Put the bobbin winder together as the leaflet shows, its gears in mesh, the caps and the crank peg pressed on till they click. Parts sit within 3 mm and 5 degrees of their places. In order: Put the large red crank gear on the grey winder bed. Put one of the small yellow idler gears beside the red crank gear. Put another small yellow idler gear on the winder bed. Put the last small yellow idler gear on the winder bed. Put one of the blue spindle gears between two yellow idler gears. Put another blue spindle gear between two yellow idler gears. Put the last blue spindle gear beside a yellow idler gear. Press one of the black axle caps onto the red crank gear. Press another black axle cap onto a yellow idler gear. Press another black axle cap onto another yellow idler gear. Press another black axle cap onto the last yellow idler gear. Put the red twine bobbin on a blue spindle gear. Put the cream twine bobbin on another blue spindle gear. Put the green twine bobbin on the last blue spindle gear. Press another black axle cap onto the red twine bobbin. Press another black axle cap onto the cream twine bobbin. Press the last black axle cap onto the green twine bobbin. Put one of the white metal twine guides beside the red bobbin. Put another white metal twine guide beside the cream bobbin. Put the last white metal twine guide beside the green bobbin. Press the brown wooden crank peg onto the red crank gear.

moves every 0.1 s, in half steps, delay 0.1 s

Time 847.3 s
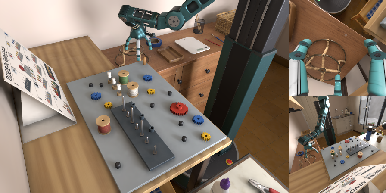C541 R492658530500600500414500449148t500416653i573542653m427542653e538596495

hold
R500494500
R500480500e500482500
R500466500e500464500
R500464500e500458500
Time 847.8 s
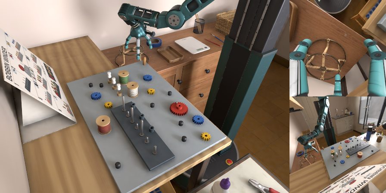C541 R492654530500600500414500449148t500416653i573542653m427542653e538592495

R500474500e500470500
R500486500e500486500
hold
R500500500
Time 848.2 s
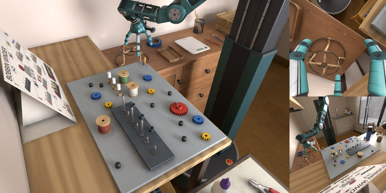C541 R492651530500600500414500449148t500416653i573542653m427542653e538588495

hold
hold
R460484495505502513500t500503500i497498500m503498500
R419468489509504528500t500509500i493496500m507496500
R400458483510506535500t500512500i490494500m510494500
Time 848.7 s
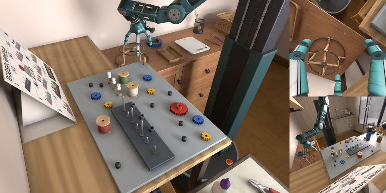C541 R487649529493600502413495450147t500418653i571541653m429541653e535587494

R404460478508508535500t500510500i491495500m509495500
R408458471506510536500t500507500i491495500m509495500
R412456462503512537500t500505500i491495500m509495500
R418452454499516535500t500505500i491495500m509495500
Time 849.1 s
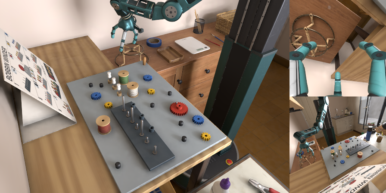C541 R466640524469595509414476455120t500431653i559534653m441534653e531584490

R424448445497518531500t500506500i491495500m509495500
R429448439494518532500t500507500i491495500m509495500
R433448434492518532500t500508500i496498500m504498500
R439448431490518531500t500508500i496498500m504498500
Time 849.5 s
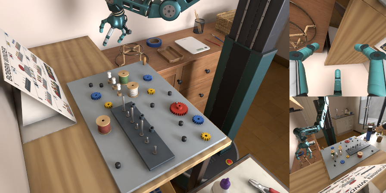C541 R449629513449585512417455467098t500439653i548528653m452528653e528581485

R445444427489520530500t500505500i500500499m500500499
R453446424485520528500t500505500i487493499m513493499
R460448420481520527500t500498500i499499500m501499500
R476468412478520523500t500502499
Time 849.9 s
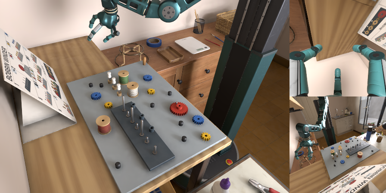C541 R438617497434574514425436484084t500446653i542524652m458524652e526580478

R495488405476522520500
R509500403475522517500t500503500
R517502400472522514500
R523502401472522509500
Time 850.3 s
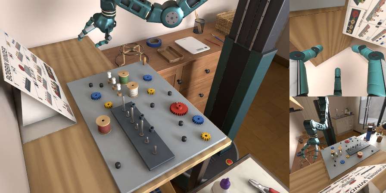C541 R437614477426566513434425508088t500447652i545526653m455526653e530586470

R531500402470522508500
R540500404469520506500
R546502404468520503500
R553500408468518498500
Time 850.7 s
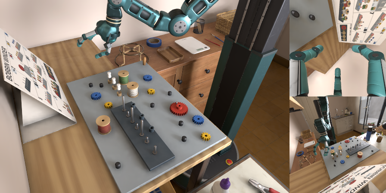C541 R444614456425565511441427535088t500448653i545526653m455526653e537591463

R560500411469518497500
R566500414469516495500
R570500418468514492500
R574498424469514490500
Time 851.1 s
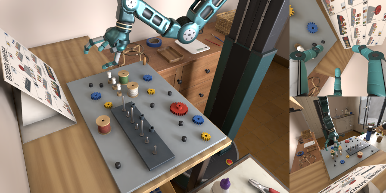C541 R457614437428569505446439558088t500448653i545526653m455526653e545597459

R578500430473512488500
R583500434474510486500
R587500439474510484500
R592498443475508482500
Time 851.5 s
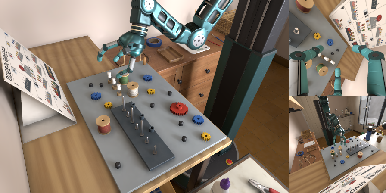C541 R474614422435576497447458573088t500448653i545526653m455526653e554601456

R593500450478506481500
R597500456479506479500
R599500462479504479500
R601500467481502478500
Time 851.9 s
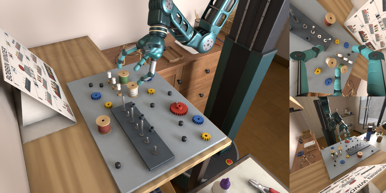C541 R495614411446583487446478581088t500448653i545526653m455526653e563605457

R603500472484502477500
R604500479487502474500
R605500486489500475500
R605500495492498474500
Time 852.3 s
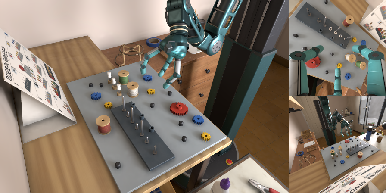C541 R518614405460589478445496584088t500448653i545526653m455526653e572608459

R605500502495498473500
R602506512499498473500
R596514520502496477500
R574518521504496482500
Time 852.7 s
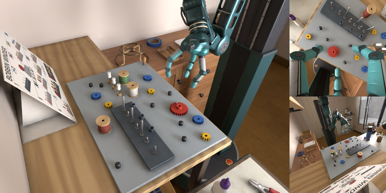C541 R540615407477594475445508583088t500448653i545526653m455526653e581610464

R547514517504498486500
R522508510
hold
R498502499501500498500
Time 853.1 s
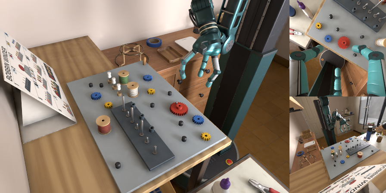C541 R550617410484596477444511582088t500448653i545526653m455526653e585611467

hold
B501500500
B510500500
B525500500
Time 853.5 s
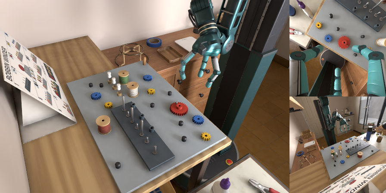C541 R549618410485596477445511583088t500448653i545526653m455526653e583611466

B539500501
B543500501
R488504492 B538500501
B524500500
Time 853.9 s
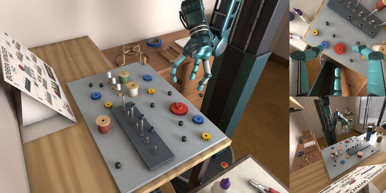C541 R535618401485596477444511582088t500448653i545526653m455526653e569611458

hold
hold
hold
hold
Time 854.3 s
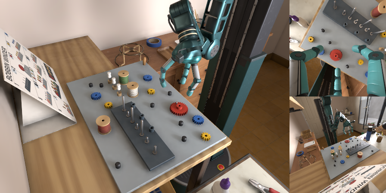C541 R533617400485596477444511582088t500448653i545526653m455526653e568611456

hold
hold
hold
hold
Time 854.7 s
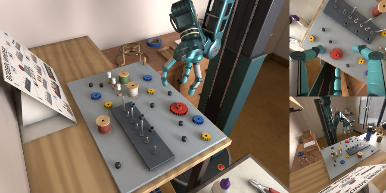C541 R531618399485596477444511582088t500448653i545526653m455526653e568611456

hold
hold
R496528498504502495500
R495558498511504490500
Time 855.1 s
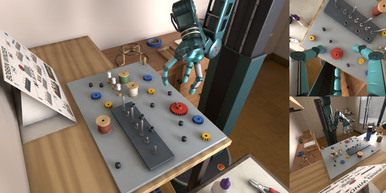C541 R533618400485596477445511583088t500448653i545526653m455526653e568611457

R499576506517504486500
R504578515521500488500
R512578523523498488500
R518572524520500489500
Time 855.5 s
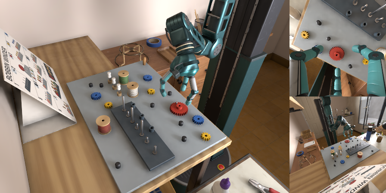C541 R533634402494599491446504584088t500448653i545526653m455526653e571611459

R519552522513500491500
R518530519507500494500
R512510512503500497500
R506502505
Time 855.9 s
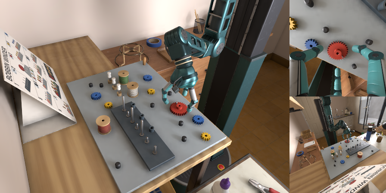C541 R537644406500600500447500585088t500448653i545526653m455526653e574611462

hold
hold
hold
R496528498
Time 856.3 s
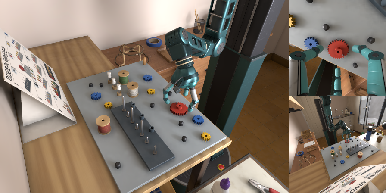C541 R537644407500600500447500585088t500448653i545526653m455526653e574611462

R495552498500502500500
R496544498
R498520499
R498506499
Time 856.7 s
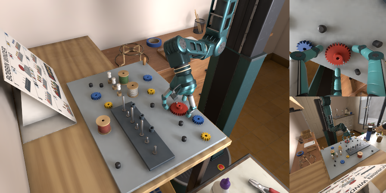C541 R536652406500600500447500585088t500448653i545526653m455526653e575611463

R500502500
hold
hold
Rt500505500i495497500m505497500
Rt500511500i491495500m509495500
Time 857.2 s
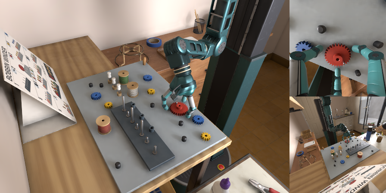C541 R536652406500600500447500585086t500449653i544526653m456526653e575611463

Rt500503500i496498500m504498500
Rt500501500
Rt500500499i499500500m503498500
Rt500505499i495497499m505497499
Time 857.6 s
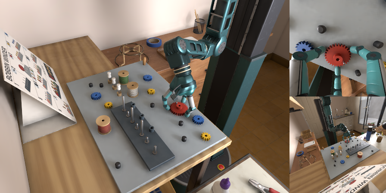C541 R536652406500600500447500585075t500454653i540523653m461523653e575611463

Rt500508499i491495498m509495498
Rt500500501i499500500m501500500
Rt500503500i496498500m504498500
Rt500507499i491495499m508495499
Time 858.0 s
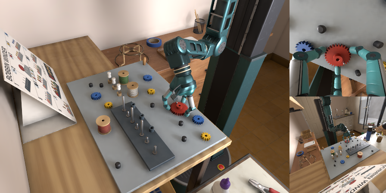C541 R536652406500600500447500585071t500455653i539522652m463521652e575611463

Rt500510498i488493497m512493497
hold
R495486491m510494497
R490462478500498500500
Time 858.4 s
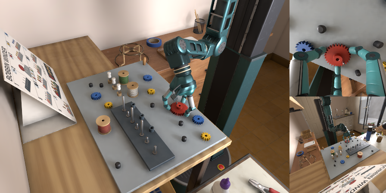C541 R536651406500600500447500585068t500456652i537522652m465520652e575611462

R477446454500494500500m509495498
R463446428500490500500
R453450410500490500500
R451452405500490500500
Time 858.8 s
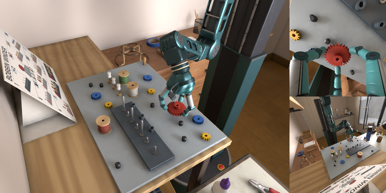C541 R529640392500600500442500582068t500456652i537522652m465520652e562609449

R452454403498490499500
R452458403498490499500
R453462406500492500500
R450464402500492500500i490493498
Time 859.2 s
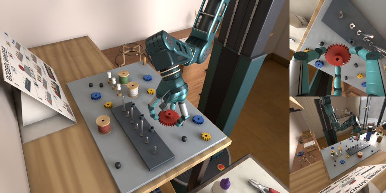C541 R519631372500600501437500578068t500456652i537522652m465520652e547601431

R453470406497492501500i490493498
R459476417497492501500i490493498m508494498
R468488439i490492498m508494498
R483502466i490492498m508494498
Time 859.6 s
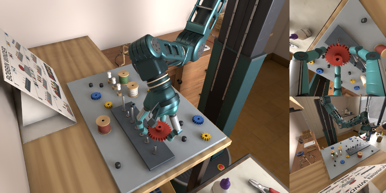C541 R510626354500600501433500574068t500456652i537522652m465520652e538588416

R492510488497498501500i490492498m508494498
Ri490492498m508494498
Ri490492498m508494498
Ri490492498m508494498
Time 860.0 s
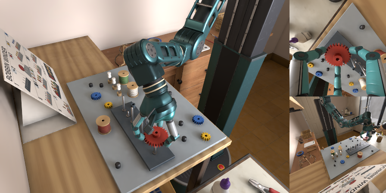C541 R509628353500600500432500574068t500456652i537522652m465520652e537587416

Ri490492498m508494498
Ri490492497m508494498
Ri490491497m508494498
Ri490491497m508494498
Ri491491498m508494498
R500516500500498500500i491491498m508494498
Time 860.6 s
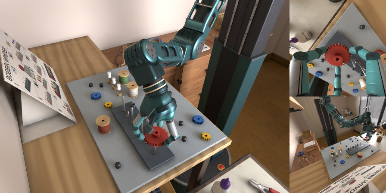C541 R509628353500600499432500574068t500456652i537521652m465520652e537588416

R500544500500494500500i491491498m508494498
R502554501499494497500i491491498m508494498
R500540500i491491498m508494499
R498524499i491491498m508494499
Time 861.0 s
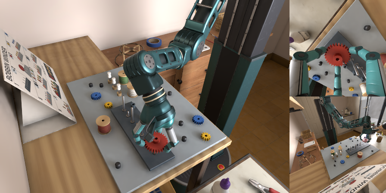C541 R510637353501600499430501571068t500456652i537522652m465520652e538588417

R500516500499500502500i491491498m508494498
R502524501i491491498m508494498
R502544501i491491498m508494498
R500548500i491491498m508494498
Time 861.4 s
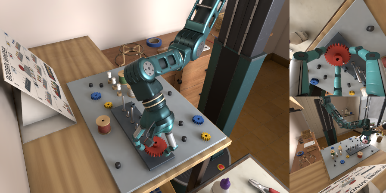C541 R510643353501600499430501571068t500456652i537522652m465520652e538589417

R500532500t500510498i491491498m507494498
R500512500i491490498m507494498
Ri491490498m507494498
R499500502i491490498m507494498
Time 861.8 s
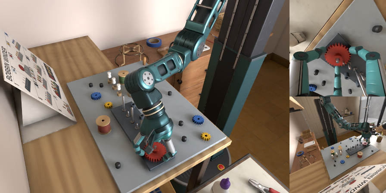C541 R510647353501600499430501571068t500456652i538522652m465520652e538589417

Ri491490498m507494498
R500500500i491490498m507494498
Rt500505499i495495499m504497499
Rt500499500i499500500m500500501
Ri501500500m499500500
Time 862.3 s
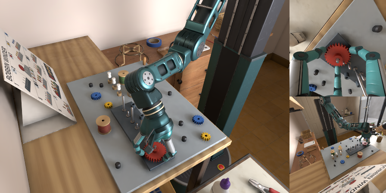C541 R510647353500600499430501571070t500455652i538522653m465520653e538589417

Rt500499500i501501500m499501500
Rt500498500i502501500m498501500
Rt500497500i502501500m498501500
Rt500494500i506503500m493504500
Rt500496500i504503500
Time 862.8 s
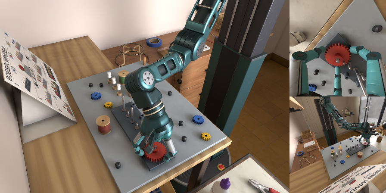C541 R510647353500600499430501571075t500452652i540523653m462522653e538589417

Rt500498500
hold
R500484500
R500456500
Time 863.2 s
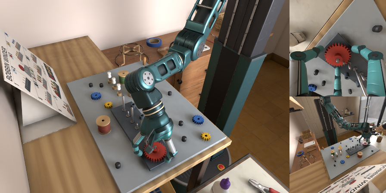C541 R510647353501600499430501571084t500449652i544525653m457525653e538589417

R500434500
R500428500
R500444500
R500470500
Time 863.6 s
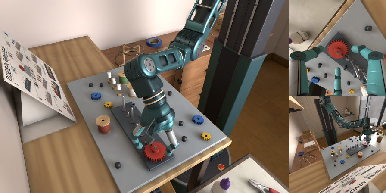C541 R510634353500600499430501571085t500449652i544525653m457525653e538588417

hold
hold
hold
hold
R513486506500506500500t500506500i495497500m505497500
